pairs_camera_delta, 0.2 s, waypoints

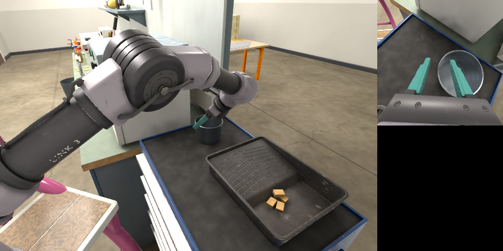R 45 -10 834, -49 45 74, 55 -50 67, 46. Camera 540, -3 -85 -53

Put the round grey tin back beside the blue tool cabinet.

position x=-22 y=-37 z=-24 rotation rx=+0.0 ry=-0.1 rz=+0.0
